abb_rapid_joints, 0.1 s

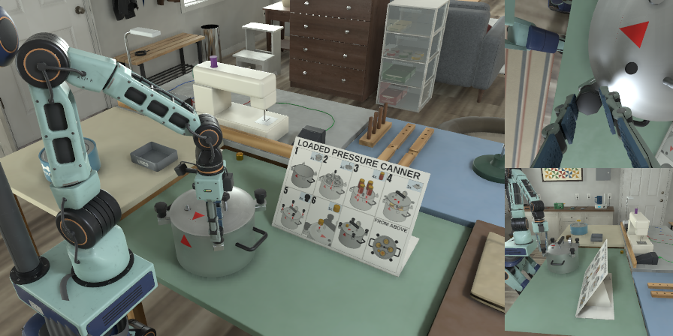R joints 78 -7 38 136 5 50 18, 259 -177 957, 0 0 -100, 88 47 -1, 34. Torso joints 299. Base. Camera -410 -775 1692, 69 49 -53, 56 -83 -4
MoveAbsJ [78.0,-7.1,38.4,135.6,5.3,50.1,18.5], vmax, fine, tool0;
g_MoveTo 33.7;
Set_torso [299.4];
Set_base [0.0,0.0,0.0];

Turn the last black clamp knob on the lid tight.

MoveAbsJ [79.9,-7.2,39.9,135.5,6.5,50.2,44.8], vmax, fine, tool0;
g_MoveTo 24.0;
